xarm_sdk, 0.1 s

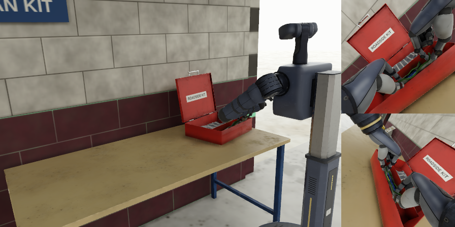R 540 -187 136, 13 26 -96, 44 85 29, 0, tips 18 40 123, 18 56 124, 7 45 62, -10 43 56, -22 42 51. L 521 -72 133, 39 2 -92, -92 -5 -39, 0, tips 15 -36 125, 17 -52 126, 6 -44 68, -10 -41 61, -22 -40 55. Base. Camera -775 1375 697, 80 -54 -25, -56 -82 -4
right.set_servo_cartesian([540.1, -187.5, 136.3, 163.0, -0.2, 153.0])
right.set_gripper_position(0)
right.move_thumb(17.8, 40.2, 123.1)
right.move_index(17.5, 55.8, 124.5)
right.move_middle(6.7, 44.6, 62.5)
right.move_ring(-10.1, 43.3, 55.6)
right.move_little(-22.0, 41.8, 50.7)
left.set_servo_cartesian([521.3, -72.1, 133.1, -157.2, 0.1, -86.9])
left.set_gripper_position(0)
left.move_thumb(14.8, -35.6, 125.5)
left.move_index(17.1, -52.2, 125.9)
left.move_middle(6.5, -44.1, 68.3)
left.move_ring(-9.6, -41.3, 60.5)
left.move_little(-21.5, -40.0, 54.8)
base.move(0.0, 0.0, 0.0)

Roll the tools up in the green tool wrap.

right.set_servo_cartesian([539.7, -187.5, 136.8, 163.0, -0.2, 153.0])
right.move_thumb(16.8, 54.4, 117.2)
right.move_index(18.6, 41.9, 118.9)
right.move_middle(6.7, 44.7, 63.0)
right.move_ring(-10.0, 42.9, 55.6)
right.move_little(-21.5, 41.5, 51.0)
left.set_servo_cartesian([519.7, -68.1, 132.9, -157.2, 0.2, -86.4])
left.set_gripper_position(2)
left.move_thumb(15.0, -45.5, 122.7)
left.move_index(18.1, -44.5, 123.5)
left.move_middle(6.5, -44.1, 67.7)
left.move_ring(-9.7, -41.2, 59.8)
left.move_little(-21.2, -40.0, 54.9)
